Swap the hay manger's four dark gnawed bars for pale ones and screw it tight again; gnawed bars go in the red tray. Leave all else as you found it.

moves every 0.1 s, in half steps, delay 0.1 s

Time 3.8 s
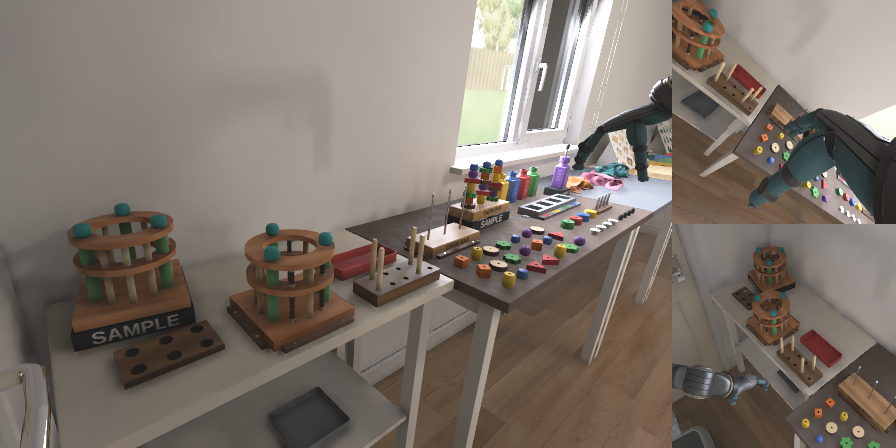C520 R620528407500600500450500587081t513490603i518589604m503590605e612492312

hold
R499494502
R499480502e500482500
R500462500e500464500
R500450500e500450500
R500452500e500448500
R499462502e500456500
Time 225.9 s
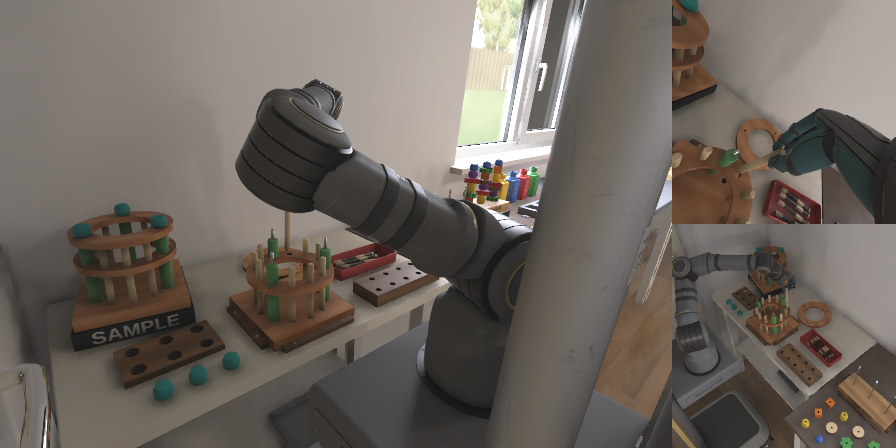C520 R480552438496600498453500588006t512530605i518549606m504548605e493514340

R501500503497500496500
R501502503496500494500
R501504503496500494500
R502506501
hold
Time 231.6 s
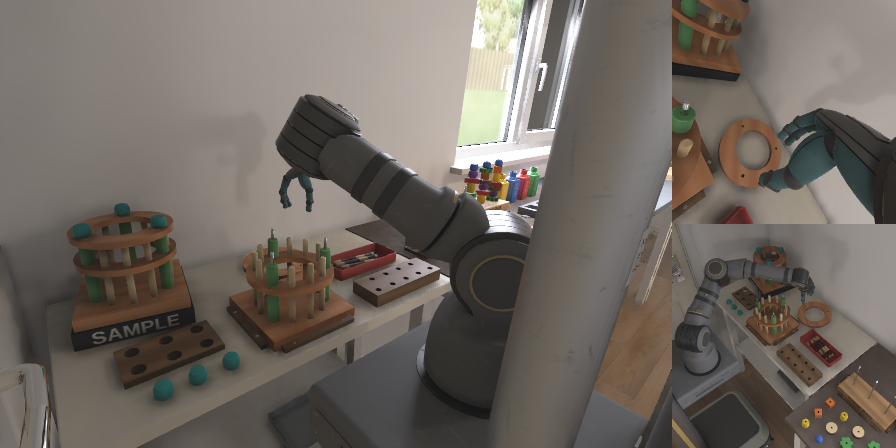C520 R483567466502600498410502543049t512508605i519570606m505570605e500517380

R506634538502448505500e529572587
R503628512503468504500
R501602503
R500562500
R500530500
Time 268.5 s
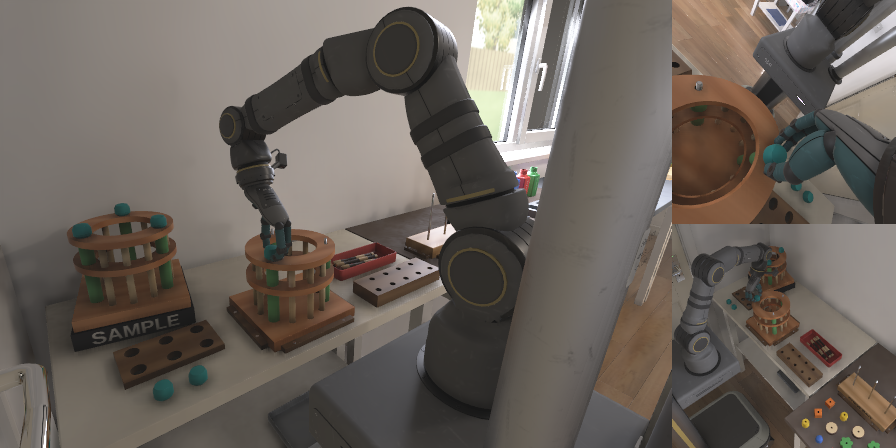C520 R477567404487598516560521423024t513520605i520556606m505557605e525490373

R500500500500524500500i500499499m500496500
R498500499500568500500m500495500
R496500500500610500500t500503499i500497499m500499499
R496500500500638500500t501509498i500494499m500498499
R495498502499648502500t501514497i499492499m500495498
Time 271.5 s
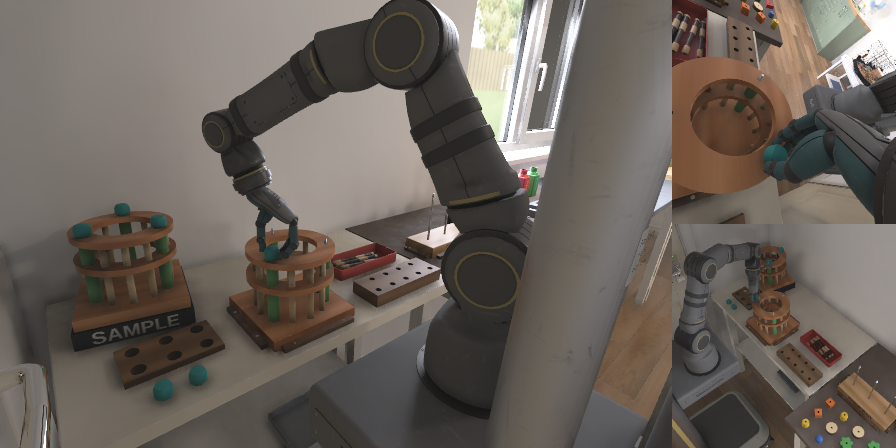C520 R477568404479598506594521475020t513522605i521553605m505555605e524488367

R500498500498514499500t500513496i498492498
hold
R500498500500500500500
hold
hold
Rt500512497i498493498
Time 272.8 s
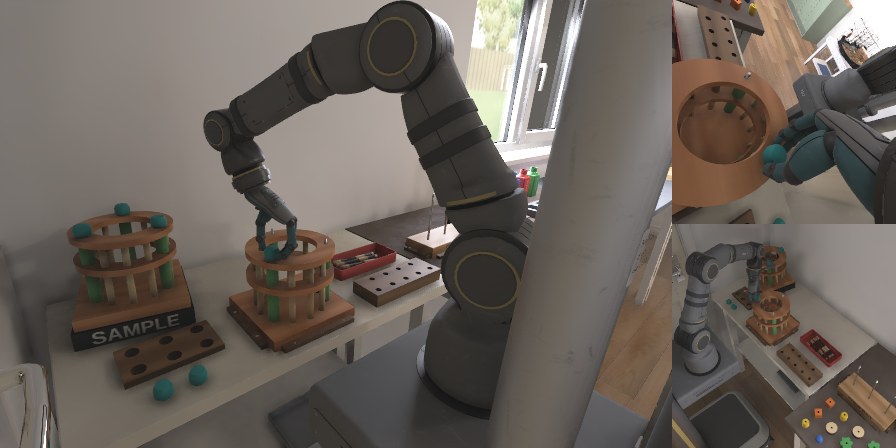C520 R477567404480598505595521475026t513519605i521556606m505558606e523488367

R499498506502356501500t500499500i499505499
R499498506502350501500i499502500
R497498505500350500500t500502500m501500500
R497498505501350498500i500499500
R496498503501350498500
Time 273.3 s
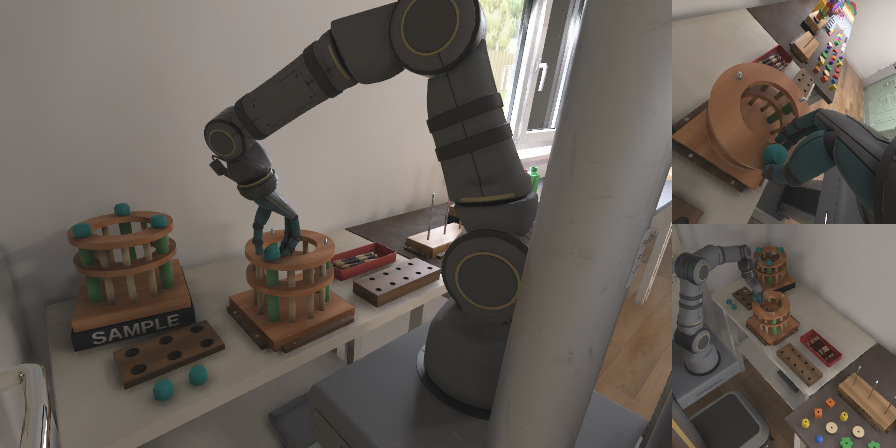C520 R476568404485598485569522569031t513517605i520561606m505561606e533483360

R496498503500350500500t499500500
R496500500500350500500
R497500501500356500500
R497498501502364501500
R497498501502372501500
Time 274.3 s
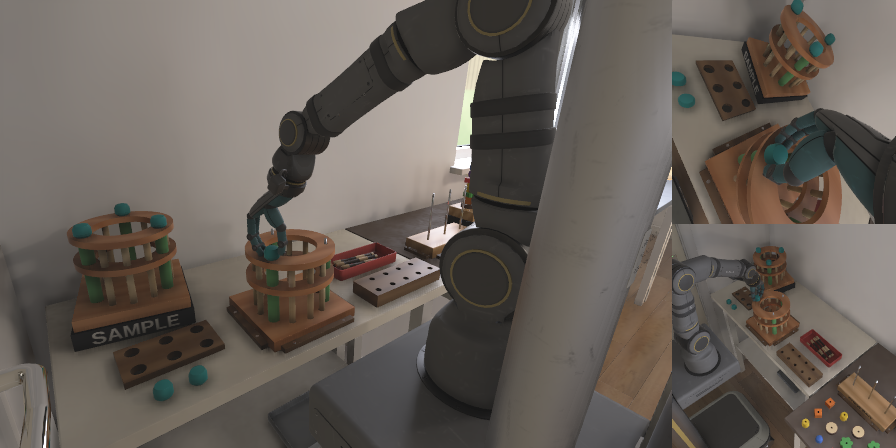C520 R476568404520598491412522543030t513518605i520560605m506560606e544480355

R499500497499356502500
R499498497499352502500
R502498496499348502500
R504500497500348500500
R505500498500348500500
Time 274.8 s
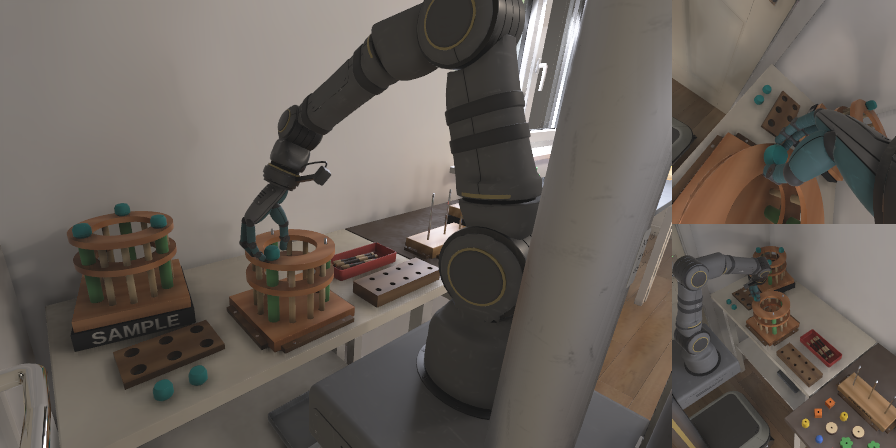C520 R476567404518598512419521445030t513518605i520560605m506560606e537483364

R506500501500350500500
R506500501498350499500
R506500501498350499500
R505500503498350499500e465516508
R503498504500382500500
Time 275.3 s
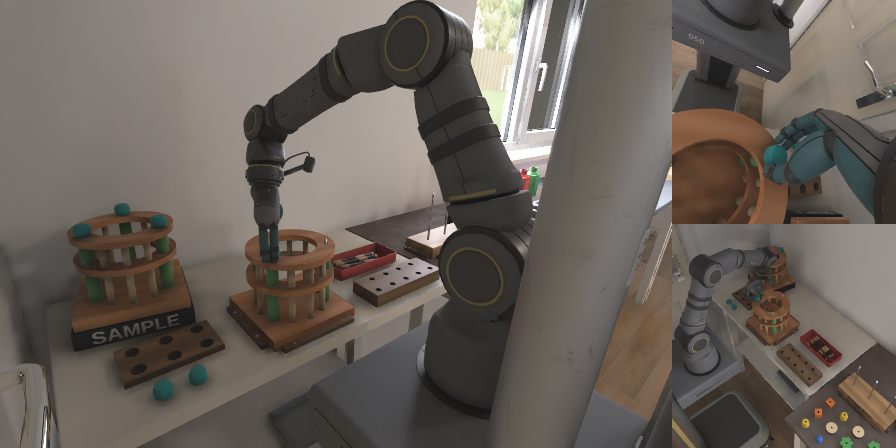C520 R477568404497598521513521403030t513518605i520560605m506560606e528488373

R501498503500430500500
hold
R502500501500492500500
hold
hold
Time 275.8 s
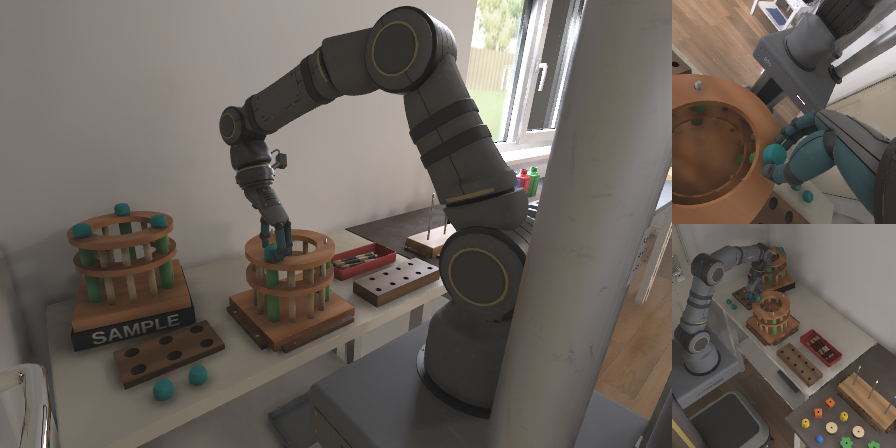C520 R476567404487598516561521423030t513518605i520560605m506560606e525490373

Rt500504500i500496500m500496500
R502500501500502500500t500505500i500495500m500494500
Rt500505500i500494500
R502500501500506500500t500500499i500494500m500494500
R502500501500518500500i500494500m500499500
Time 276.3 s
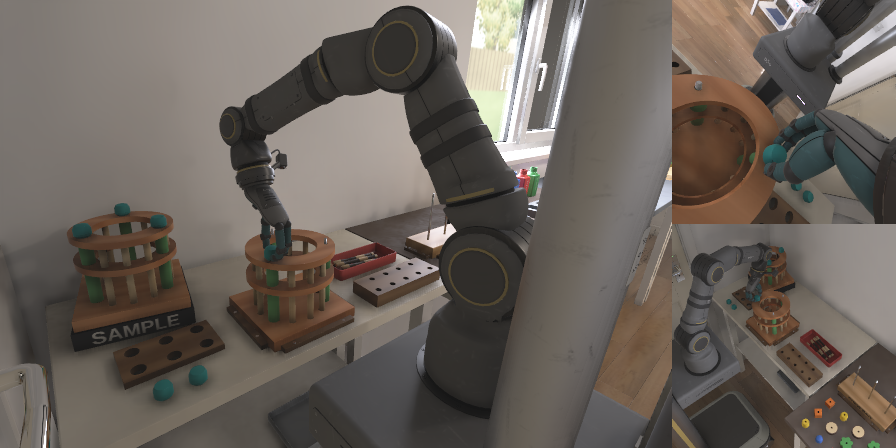C520 R477567404487598516560521423023t512520605i520555606m506555606e525489373

R500500500500560500500t501506499i500498499m500497499
R497500501500602500500t501513498i499497499m499496498
R496500500500634500500t501515497i499497498m499494497
R493498501500646500500t501511498m499495498
R493500501499650502500i499496499m500494498
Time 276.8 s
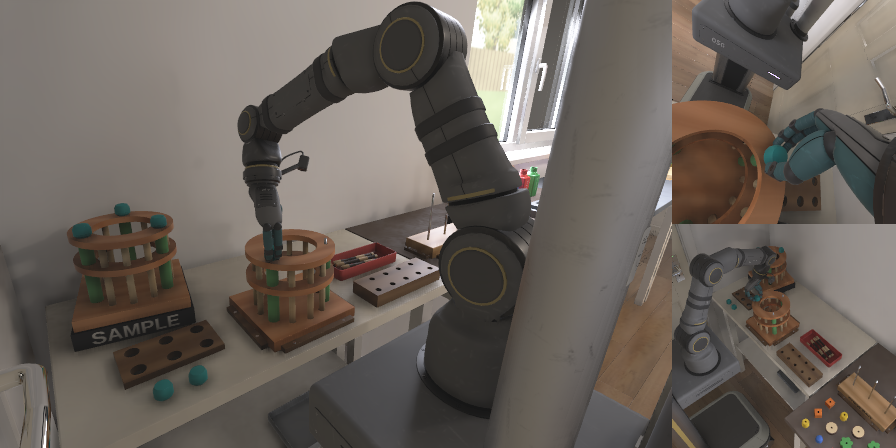C520 R477568404499598521507521403020t512522604i520554605m505555605e527488372

R494498504499650502500t501511498
R496500505499650502500t501513497i499495499m500493498
R496500505500650500500t501514496i499494498m500492497
R497500505500650500500
R499500506499648502500
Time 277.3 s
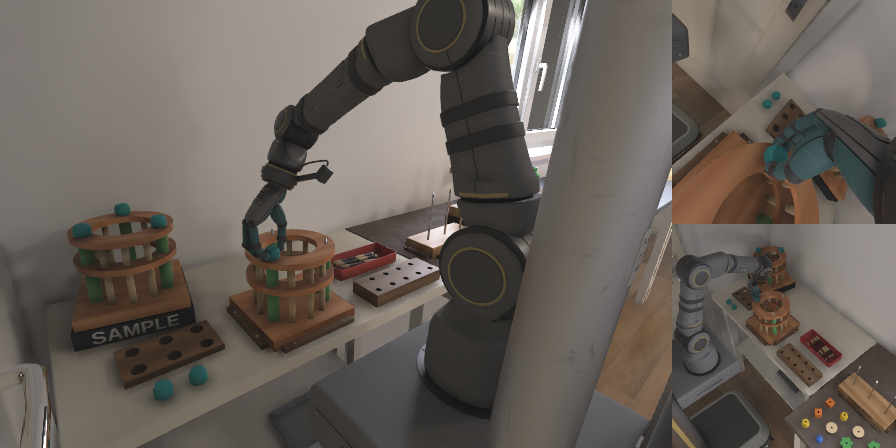C520 R476568404519598511416522450020t512522604i520554605m506555606e536483365

R501500507499642502500
R501500507499636502500
R501500507499628502500
R504498506502624501500
R505498504502622501500
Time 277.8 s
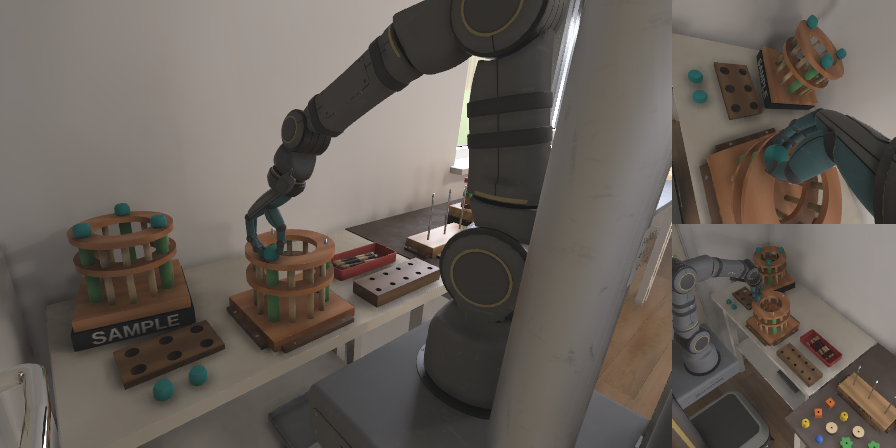C520 R476568404519598490413521545020t512523604i520555605m506556606e544480355

R505500504500622500500
R505500504500624500500i499493498m499490496
R505500504501632498500
R507500503501642498500
R508498502503648499500
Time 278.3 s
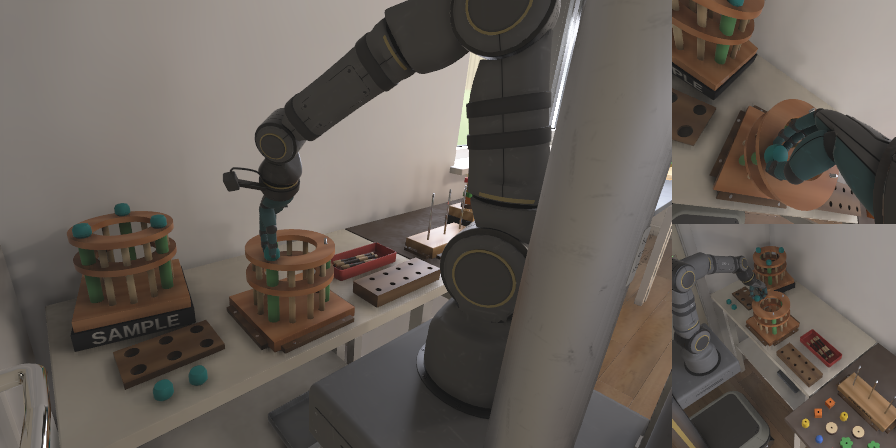C520 R476568404501598478493522597020t512523604i520555605m505556606e541480355

R508498502503650499500
R507498499502650496500
R507500499499650497500
R506500496499650497500
R504500495500650500500
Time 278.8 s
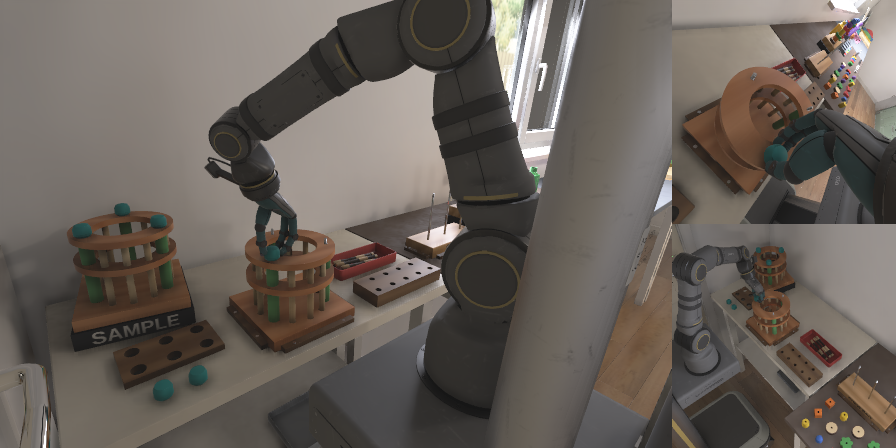C520 R477568405482598489584521550020t513522604i520554605m505555605e529485362

R503498495500650500500
R503498495500644500500
R502498496500606500500
R501498498500558500500
hold
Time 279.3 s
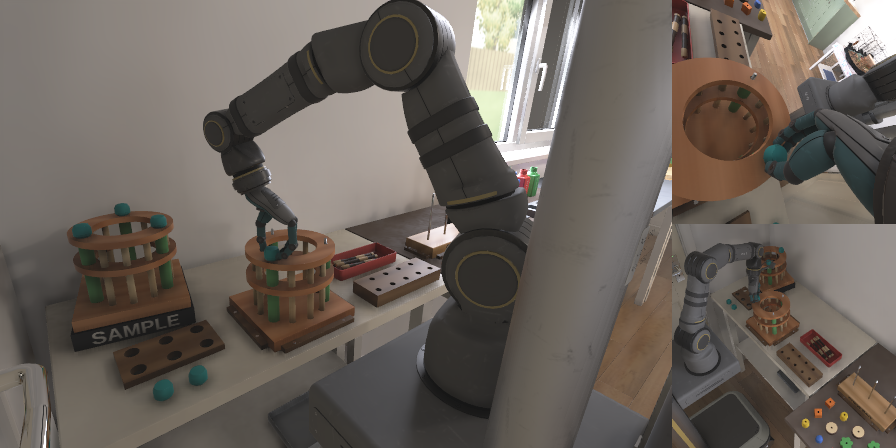C520 R477568404480598507592521466020t513522604i520554605m505555605e522489367

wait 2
Rt500511498i499495499m500493498
Rt500504499i500498499m500497499
R501500498500498500500t500499500i500501500m500501500
R500500500500496500500
R500500500500490500500t500499500i500502500m500502500
R501500503500452500500t500498500i500503500m500503500
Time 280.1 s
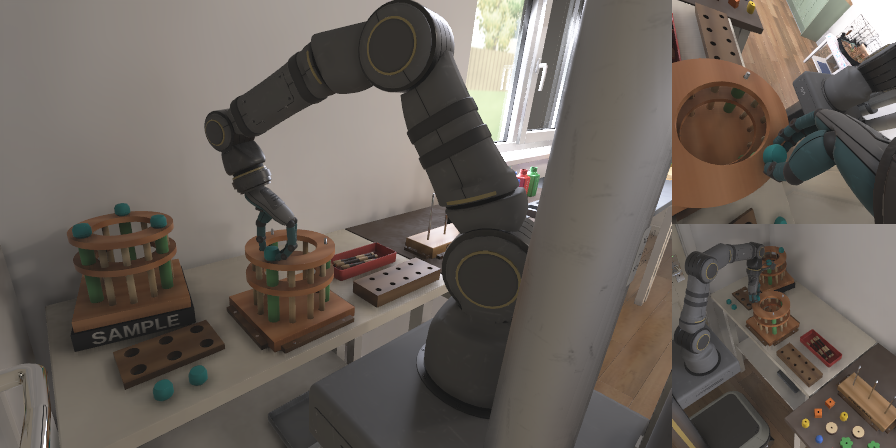C520 R477568404480598508591521465023t513520604i521556605m506557605e522489367

R502500505500406500500t500497500i500504500m500503500
R502498505500370500500t500497500i500503500
R499498506500354500500m500502500
R497498505501350498500t499500500i500501500
R497498505501350498500t500501500
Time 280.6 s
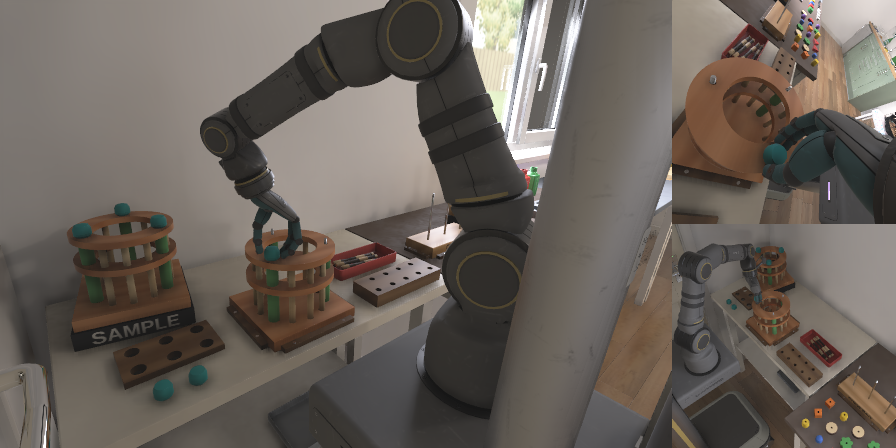C520 R477568404480598492590522537030t513517604i521559605m506560606e526486364

R496498503501350498500
R496498503500350500500i499501500
R496498503500350500500
R496500503500352500500
R497500501500358500500
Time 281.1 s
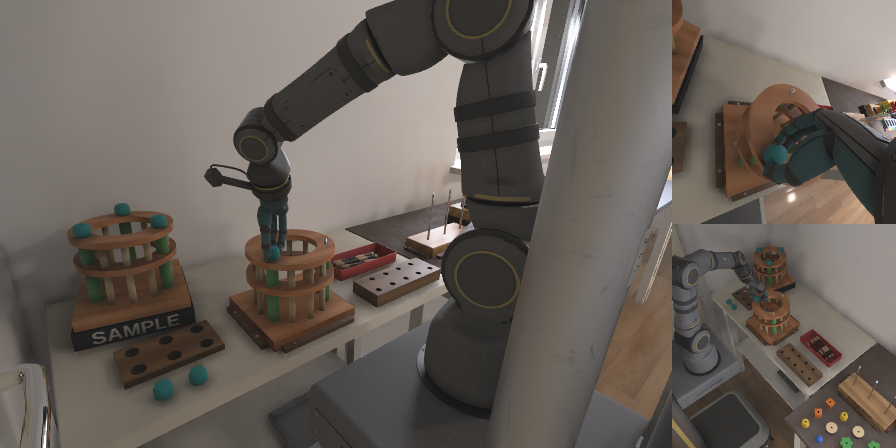C520 R476568404501598478497522598030t513518604i520561605m506561606e541481355

R496498500502366501500
R497498501502372501500
R497498501502376501500
R498500499500378500500
R498500499500374500500
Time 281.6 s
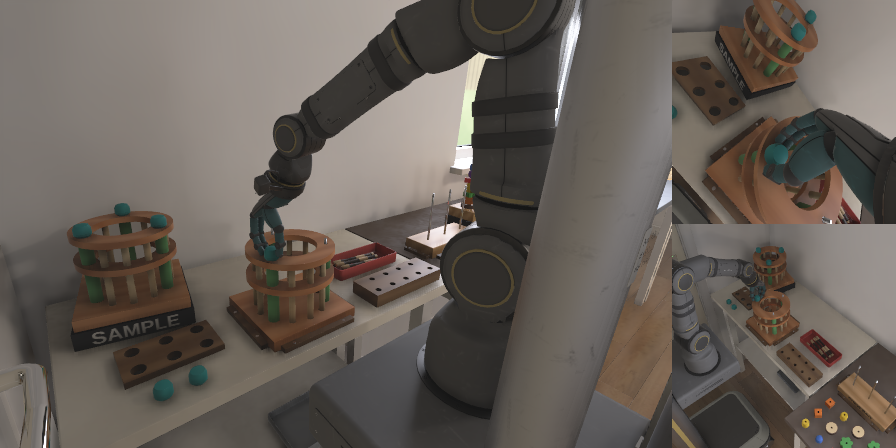C520 R476568404518598488419522555030t513518604i520561605m506561606e545480354

R499500497500368500500
R499498497499360502500
R500498496499354502500
R501498498499350502500
R502500496499348502500
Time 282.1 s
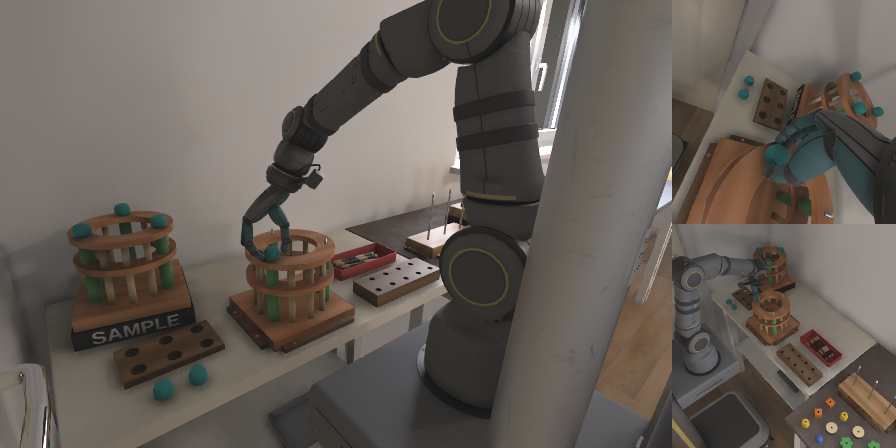C520 R476568404520598509411522460030t513518604i520561605m506561606e538482362

R504500497499348502500
R504500500499350502500
R506500501500350500500
R506500501500350500500
R506500501498350499500
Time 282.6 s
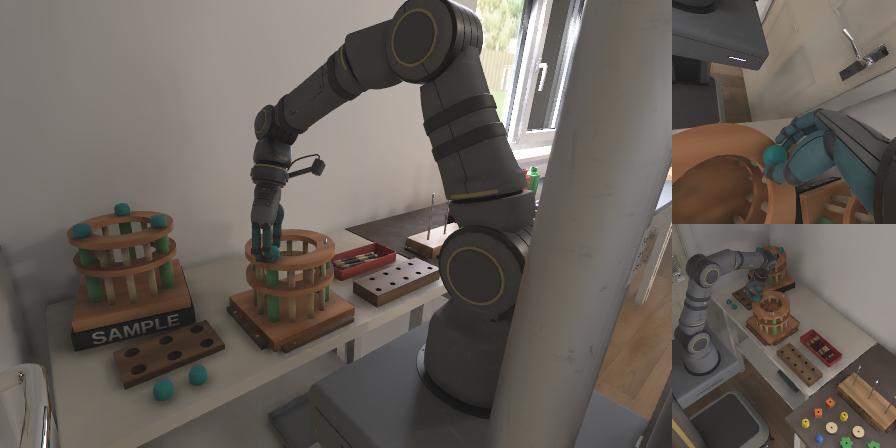C520 R476568404503598521485521403030t513518604i520561605m506561606e530486370

R505500503498354499500
R503498504501390498500
R501498503500438500500
hold
hold
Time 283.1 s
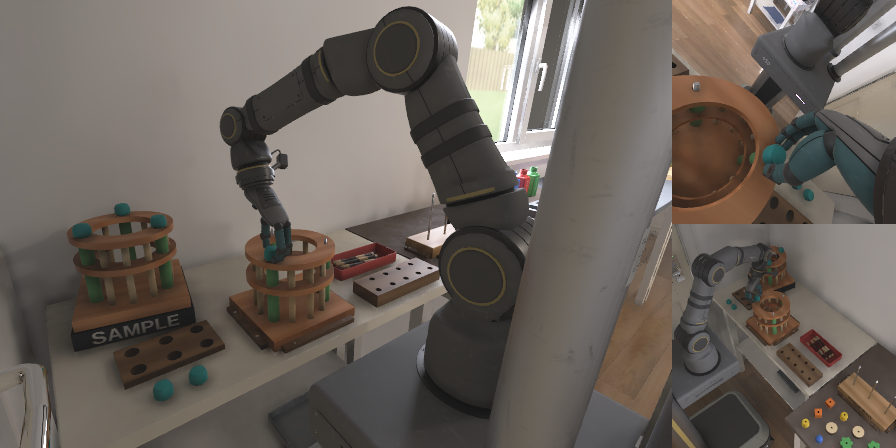C520 R477568404487598516561521423030t513518604i520561605m506561606e525490373

hold
Rt500502500i500499500m500498500
Rt500505500i500496500m500494500
R502500501500502500500
R502500501500504500500t499500500i500496500m500494500
R502500501500510500500t500499500i500496500m500494500
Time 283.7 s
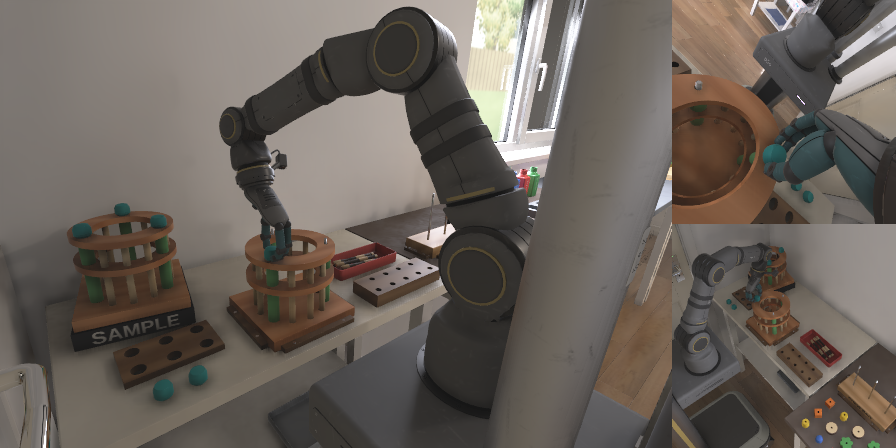C520 R477568404487598516560521423024t513520605i520557605m506556606e525490373

R500500500500544500500i500496500m500499499
R497500501500588500500i500495500
R496500500500622500500i500497500
R496498500500638500500t501508498i500498499m500494498
R495498502500644500500t501514497i499495498m499491498
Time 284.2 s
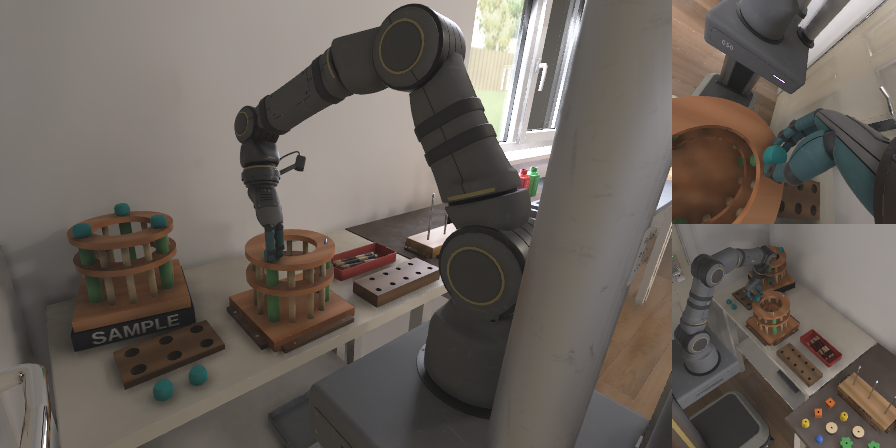C520 R477568403499598521505521402023t513519605i520554606m506556605e528488373

R494498504500644500500t502519495i499492497m499488496
R496500505499644502500t501518495
R495500506499644502500
R497500507499644502500m500488496
R498500508500644500500
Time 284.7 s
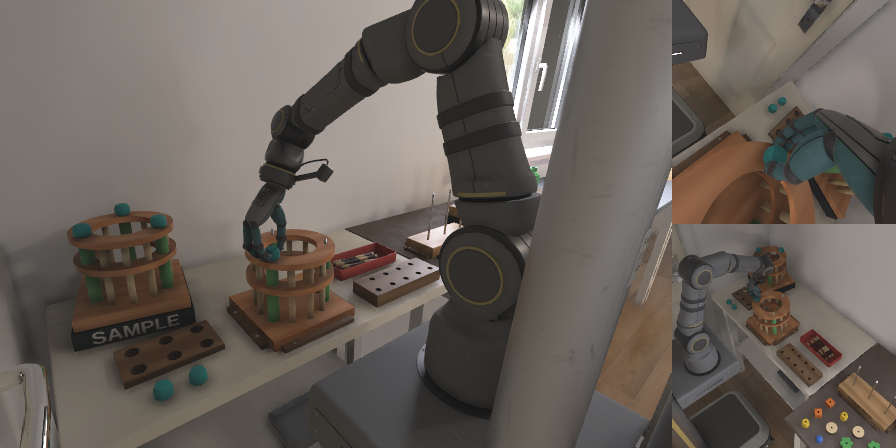C520 R476568404518598511417521448019t513522604i521553605m505555606e537483364

R501500507500644500500i498493498
R503500508500644500500
R504500506500638500500
R504500506502630501500
R505500504502616501500m498487494
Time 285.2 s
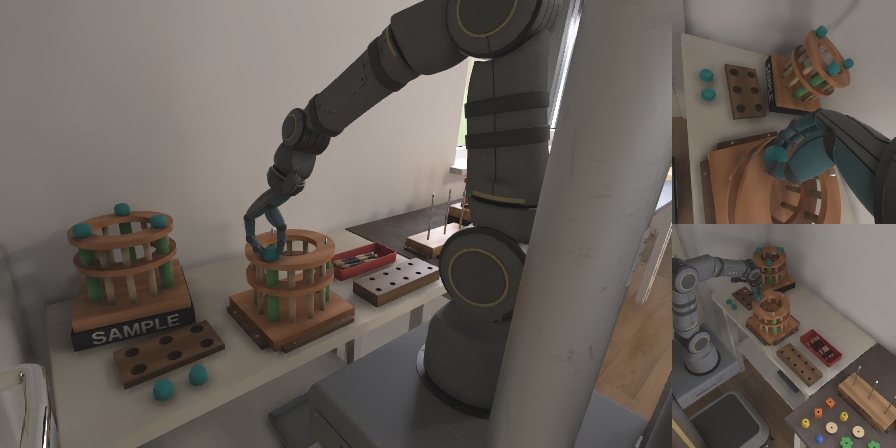C520 R476568404519598490413522545020t513522604i520553605m506555606e544480355

R505500504502600501500
R505500503500588500500
R505500503500582500500
R505500503501580498500
R505500503501578498500
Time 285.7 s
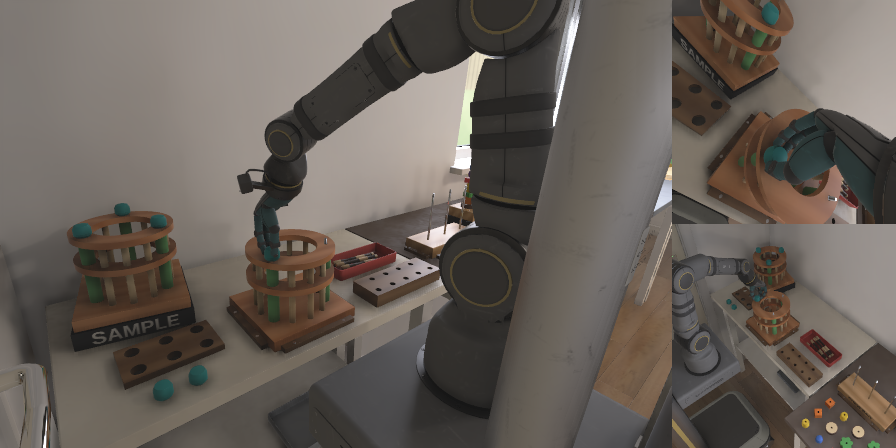C520 R476568404508598480460521589019t513522604i520553605m504555606e544480354

R506500501501578498500t500515496
R506500501501578498500
R507500499501578498500
R507500499499578497500
R507500499499578497500
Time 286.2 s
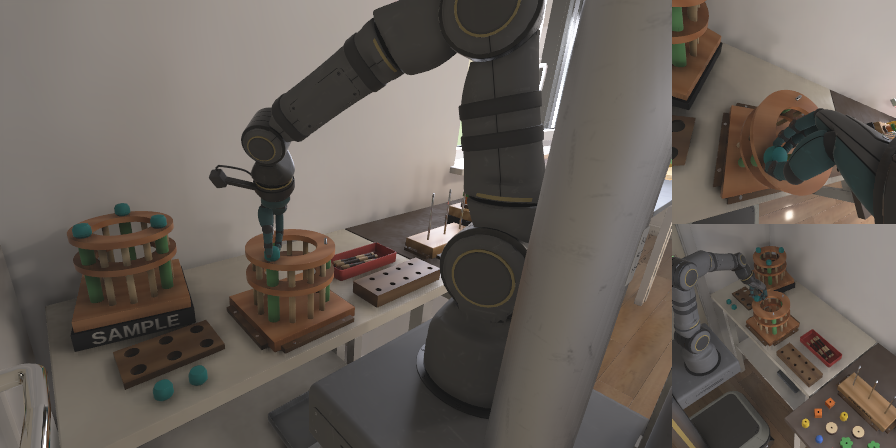C520 R476568405497598479509521597019t513522604i520553605m504555606e541481356

R505500498499578497500
R506500496501578498500
R506500496501578498500
R504500495499578497500t499516496m500487495
R504500495499578497500
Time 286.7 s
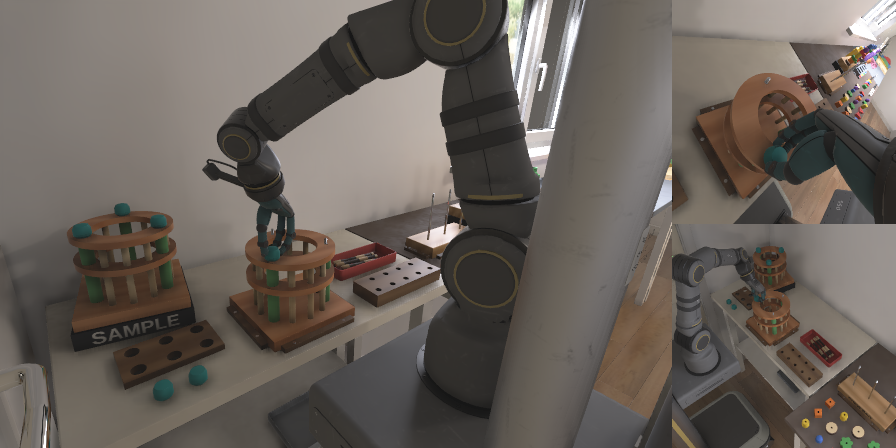C520 R476568405485598485565521573019t513522604i520553605m505555606e533483360

R504500495499578497500
R503500493499578497500
R503500493498578499500
R503500493498578499500
R502500492498570499500
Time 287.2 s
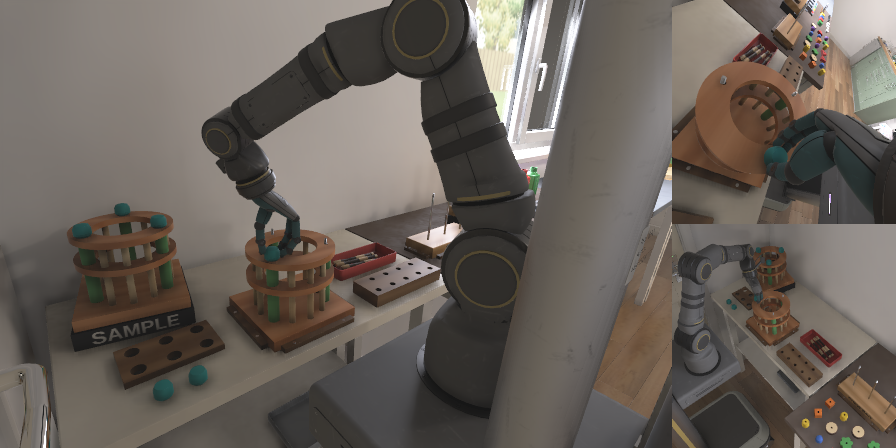C520 R477568405479598494592521531020t510522604i520552605m505555606e528485363

R501500494499554497500t504517495i499495498m500486494
R501500494499538497500
R501500494498530499500
R499500497498526499500
R499500497498526499500t507517495
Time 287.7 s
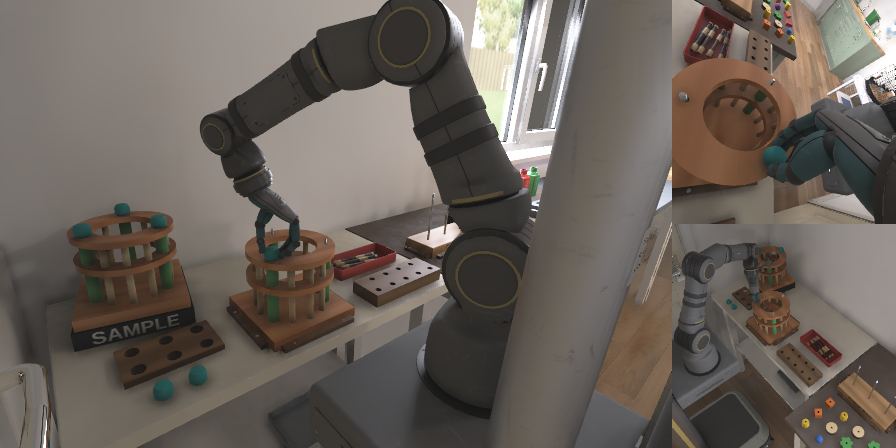C520 R477568404479598502598521497020t509521604i520552605m507555606e525487366

R499500497498534499500
R499500497498550499500
R498500499498554499500
R498500499498538499500t509516495i498493498m498487494
R499502502
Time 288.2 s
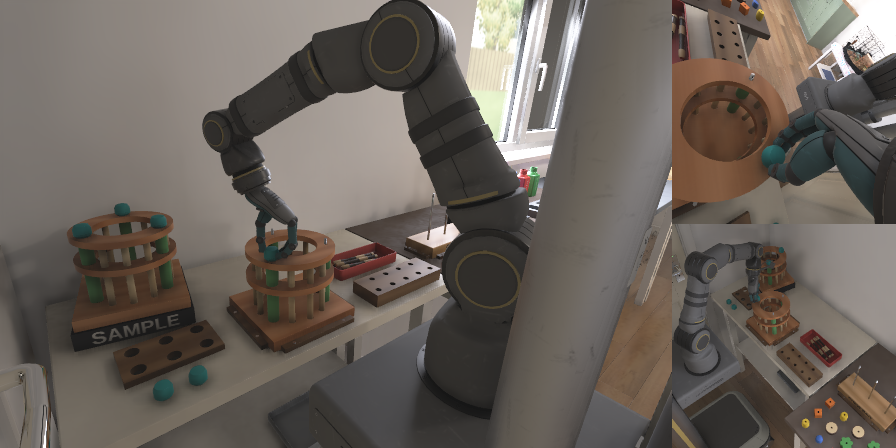C520 R477567404481598507592520466019t508522604i520553605m507554605e522489368

R501500503500492500500
Rt511517495
hold
hold
hold
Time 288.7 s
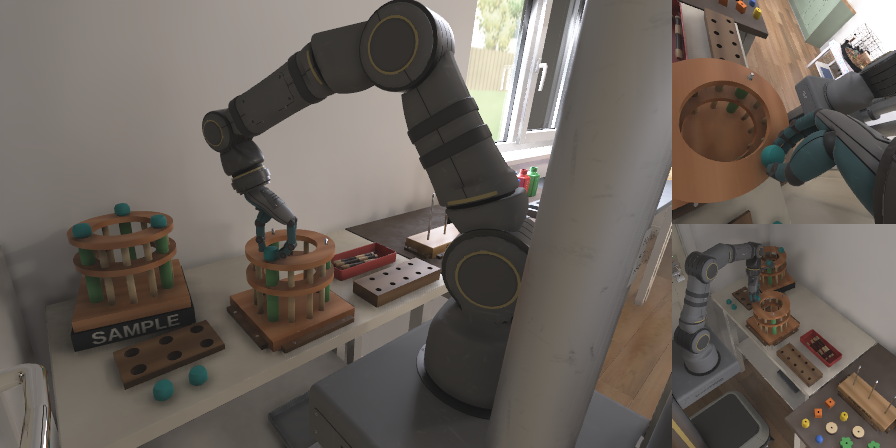C520 R477567404481598507593520470019t510521604i520553605m506553605e523489368

R501500503500500500500t506511498i499496499m499493497
R501500503500498500500t501502500i500499500m500499500
R501500503500496500500t500499500i500501500m500501500
R501500503500494500500t500499500i500502500m500502500
R502498501t501498500i500502500m500502500
R500490500500496500500t501498500i500503500m500503500
R497466496498488499500t502493500i500508500m500509500
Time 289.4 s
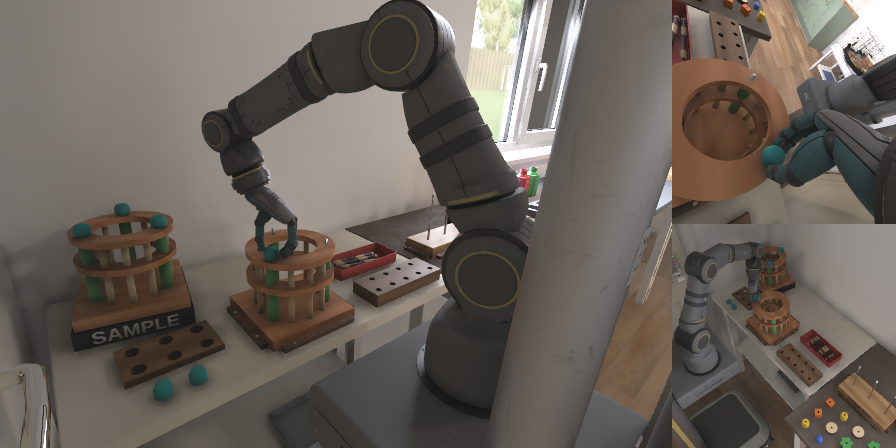C520 R477567404481598507594520473024t510519604i520555605m506555605e523488367

R492440489499474497500t502492500i500510500m500511500
R473434467498440495500t502494500i500509500
R452444442500410491500
R437468419502388487500
R428484408503380488500
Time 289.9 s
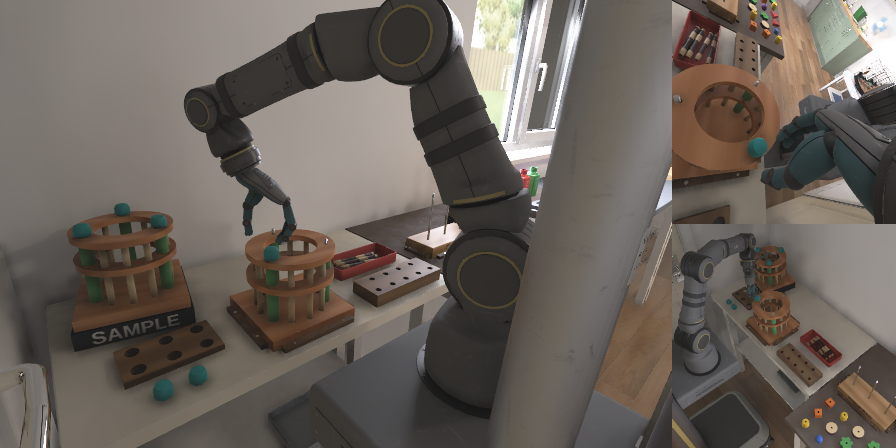C520 R472557397483599499598517509042t512512604i520566605m506566605e524487362

R426498405505376489500
R426508405507376490500
R430530409509376491500t500501500
R439552418511378492500
R454580438512378494500
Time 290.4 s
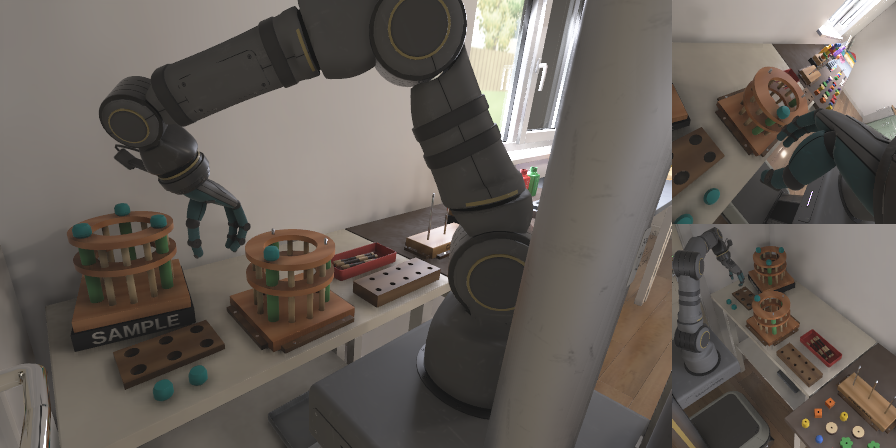C520 R458558379495600494561508579042t512511604i520566605m506566605e522487356

R471602459511382496500
R485618480509406500500
R495626491504434500500
R501614498501466503500
R504592502499486502500
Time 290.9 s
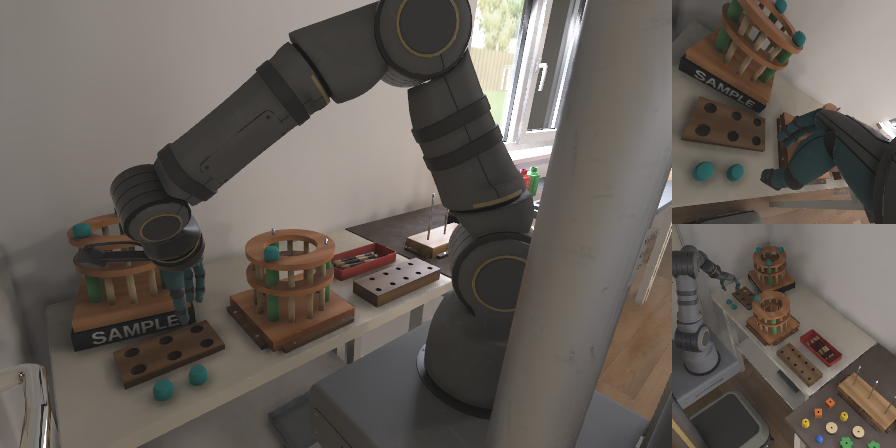C520 R451578370501600500489500599041t512512604i520566605m506566605e521487354

R504556502
R504528502
R503508504
hold
hold
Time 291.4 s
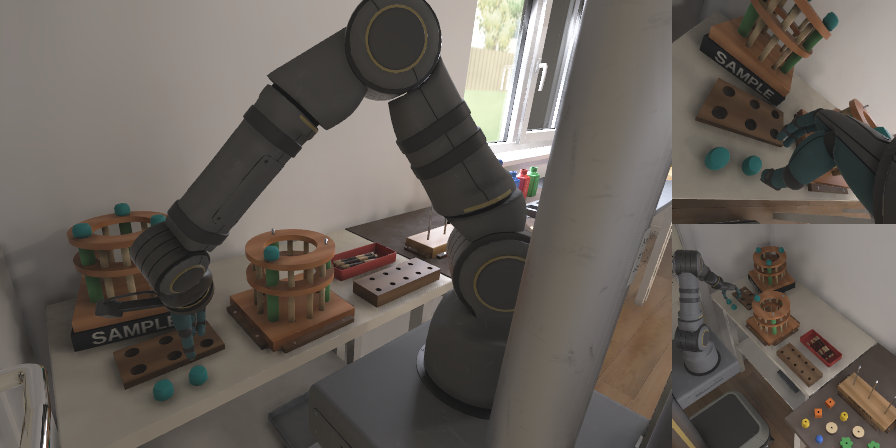C520 R451591370500600500482500598041t512512604i520566605m506566605e515490354

hold
R499528502t500505500i500495500m499495500
R500556500
R500574500m500495500e454534509
R500570500t500504500i500495500m500495500
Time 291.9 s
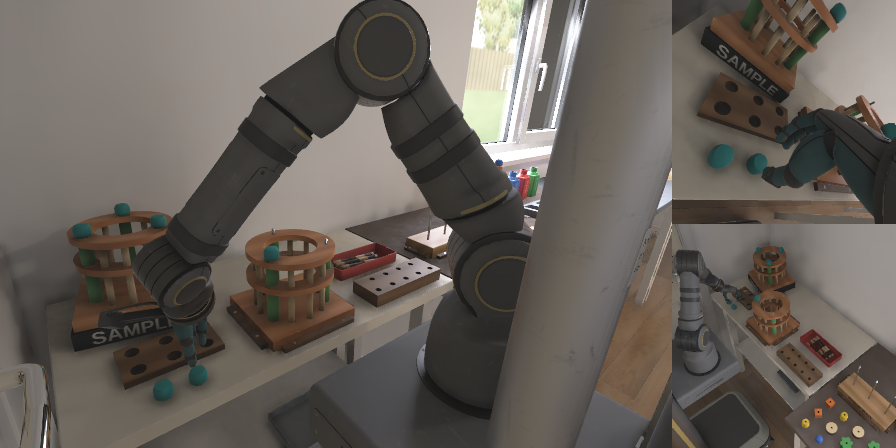C520 R451597370500600500483500599034t512516604i520562605m505562605e513492354

R500552500t500504500i500496500m500495500
R501534503i500496500m500495500
R501518503t500504500i500496500m500495500
Rt500504500i500496500m500495500
Rt500501500i500496500m500497500
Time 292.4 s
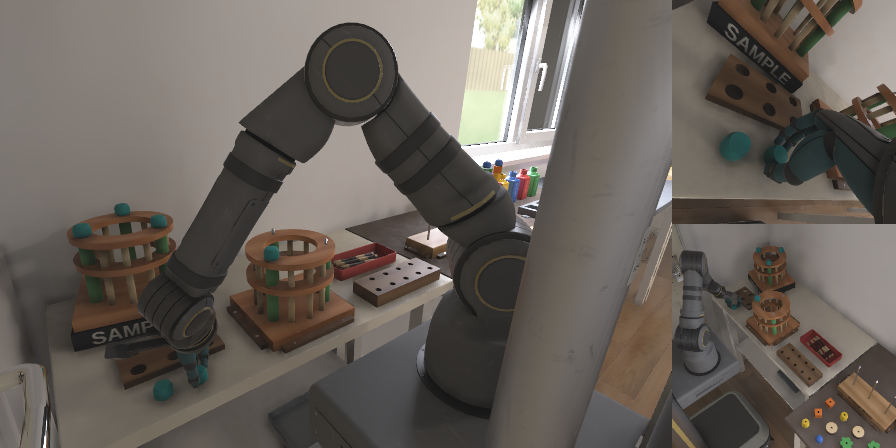C520 R451606370500600500483500598023t513520604i520556605m505556606e506497355

Rt500499500i500496500m500500499
hold
Rt501506499i500499500m500497499
Rt501508499
Rt501507499i500501500
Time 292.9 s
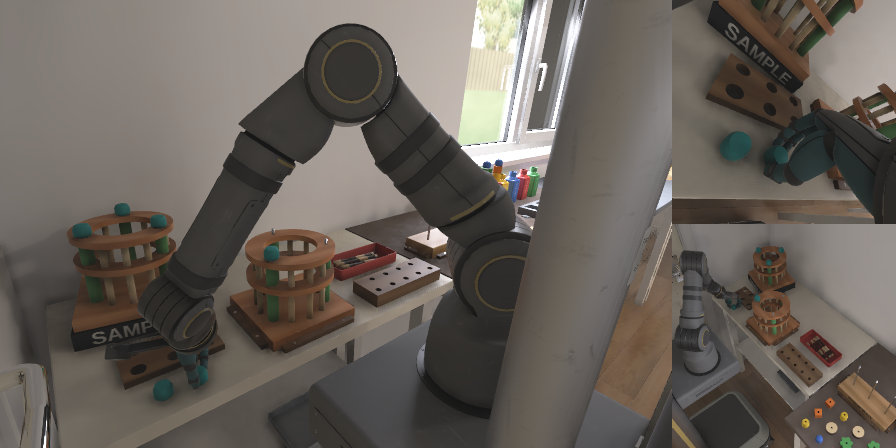C520 R451606370500600500483500598021t513520604i520554605m505555605e506497355

R502480501t500505499i500500499
R502448501
R501406503i499498499
R501372503500498500500
R501352503500476500500
